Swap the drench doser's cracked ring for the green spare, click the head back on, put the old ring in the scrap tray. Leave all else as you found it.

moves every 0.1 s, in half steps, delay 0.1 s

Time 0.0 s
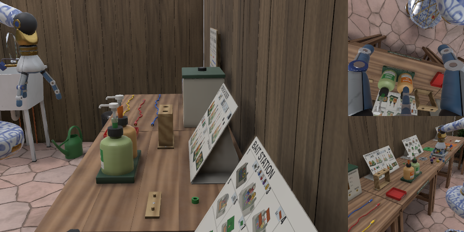C516 R377569569500600500527500596142t500418647i571541647m429541647e306489606

hold
B502498501
B506493503
B512487506
B519480509
B525474512
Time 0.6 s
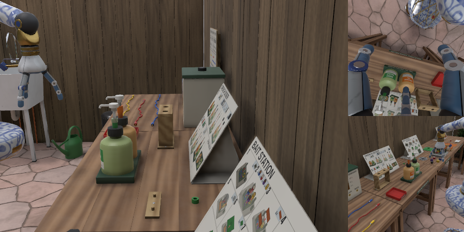C516 R380569565500600500526500597142t500418647i571541647m429541647e308489603

B531468514
B535464516
B540459519
B543456520
B546452522
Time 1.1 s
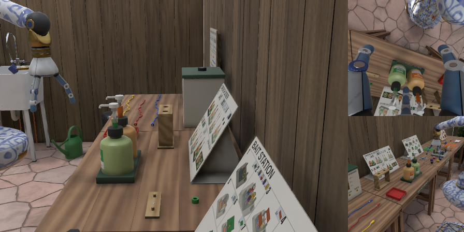C516 R396569548500600500520500598142t500418647i571541647m429541647e321489583

B547451522
B549450523
B549449523
B548451522
B546453521
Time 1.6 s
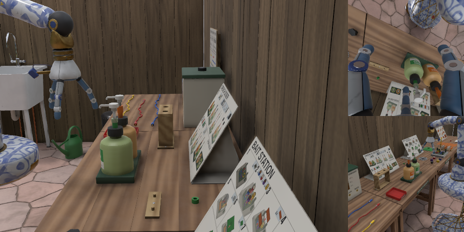C516 R419569526500600500512500599142t500418647i571541647m429541647e342489555

B543456520
B539459519
B534464517
B529469514
B524475511
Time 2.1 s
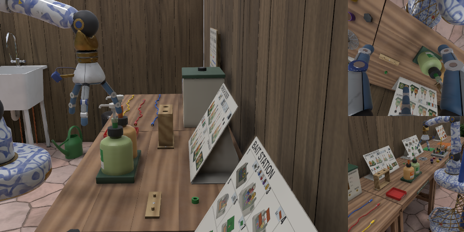C516 R440569509500600500505500600142t500418647i571541647m429541647e362489532

B518482508
B512488505
hold
hold
hold
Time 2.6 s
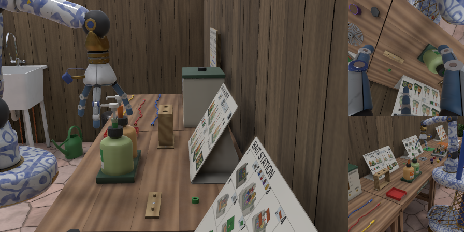C516 R447569504500600500502500600142t500418647i571541647m429541647e370489523

hold
hold
hold
R501488516500504500500t500502500i498499500m502499500
R501476535500508500500t500508500i493496500m507496500
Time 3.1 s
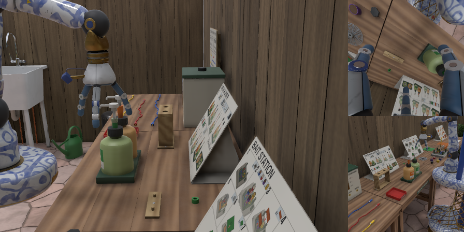C516 R447569505500600500503500600142t500418647i571541647m429541647e370489523

R502464558500514500500t500512500i490494500m510494500
R503458574500516500500t500511500i491495500m509495500
R504458585500518500500t500508500i491495500m509495500
R504460589502520500500t500506500i491495500m509495500
R503464591502520500500t500505500i491495500m509495500
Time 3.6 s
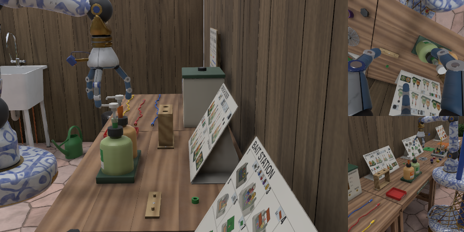C516 R448559523500600499517501599116t500434647i557533647m443533647e367489526

R505472593502520500500t500505500i491495500m509495500
R505484593502518500500t500507500i491495500m509495500
R504496587502518500500t500508500i491494500m509494500
R501512572500516500500t500508500i490494500m510494500
R501526553500512500500t500508500i490494500m510494500
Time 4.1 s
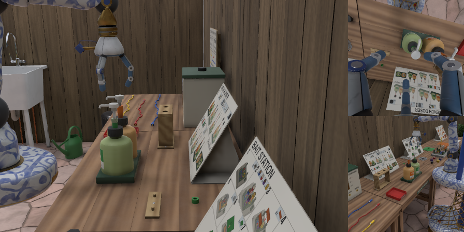C516 R449555549500600499536501593084t500445647i542524647m458524647e370489529

R501532533502508500500t500508500i489494500m511494500
R501530515502506500500t500508500i490495500m510495500
R499520504t500511499i495497499m505497499
R500508500t500512499i496498499m504498499
Rt500502499
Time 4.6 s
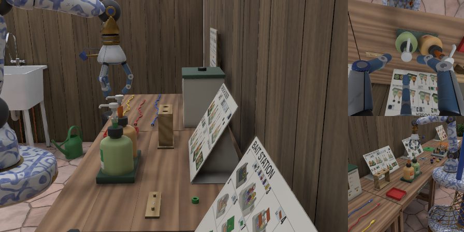C516 R449561553500600500540500592058t500459647i530517647m470517647e372489530

Rt500506498i488493496m512493496
Rt500502500i500499500m500499500
Rt500503501i502501501m498501501
R500502500t500502501i503502502m497502502
R496516501t500504501i499500501m501500501
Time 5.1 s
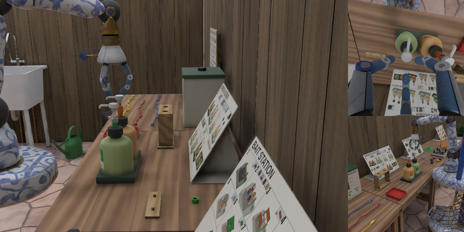C516 R449561553500600500540500592049t500464646i527515646m473515646e372489529

R493530503t500504500
R493538503i497498499m503498499
R498540502t500508497i489494496m511494496
R498534500t500502500i501500500m499500500
R500524500i503502501m497502501
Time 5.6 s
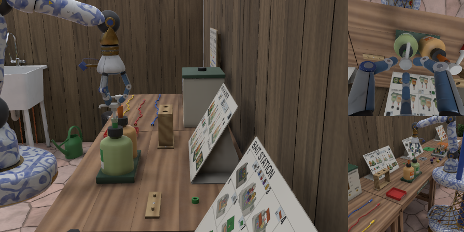C516 R448570554500600500540500592034t500472645i520512645m480512645e372490530

R500512500
R500504500
hold
hold
Rt500505500i497498500m504498500
hold
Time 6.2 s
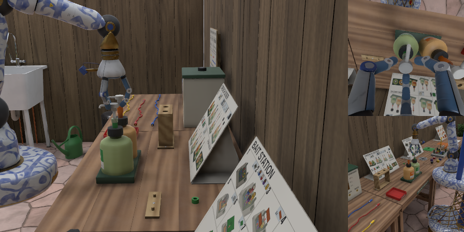C516 R448573554500600500540500592042t500471646i525515646m475515646e373490530

Rt500505500i496498500m504498500
Rt500505500i496498500m504498500
Rt500505500i496498500m504498500
Rt500505500i496498500m501499500
Rt500499500i496498500m499500500
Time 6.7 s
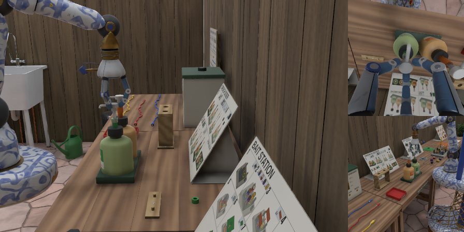C516 R448572554500600500540500592029t500479647i519512646m480512647e373490530

Rt500499500i496497500
Rt500506497i495497497m507495497
Rt500517493i484490490m519489490
Rt500521490i478487486m525486486
Rm523486487
R500494500
R500488500i478487486m523486486
R500476500t500521489i476486484m525485484
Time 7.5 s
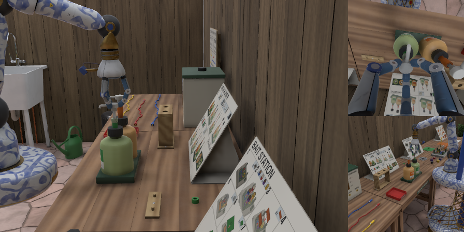C516 R448572554500600500540500592024t500481646i516510646m481512646e373490530

R500466500t500522488i475485483m527484483
R500472500i474485482m528484482
Rt500523488m528483482
Ri473485481m528482481
Rt500523487i472484481m529482480
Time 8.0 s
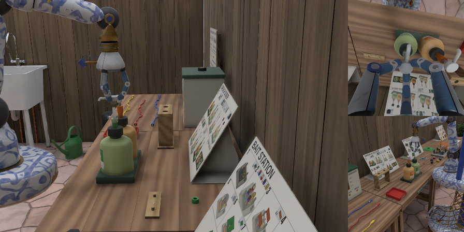C516 R448566554500600500540500592024t500481646i516510645m481512646e371489530

hold
R501490496t500525487i471484480m531482479
R498474491t500525486i471483479m531481478
R492472478
R488482459
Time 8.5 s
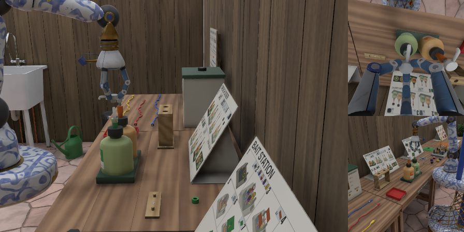C516 R448564553500600500540500592024t500481646i516510645m481512646e371489529

R484508441
R480540432
R478566432
R480580439
R483590445
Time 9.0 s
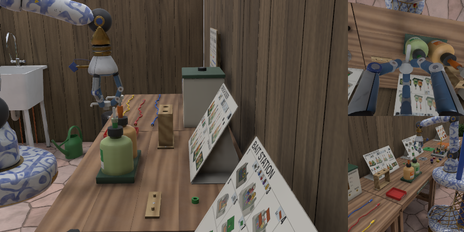C516 R443570538500600500540500592024t500481646i516510645m481512646e365488528

R483596453
R484598458
R488600463
R489602465
R488602469
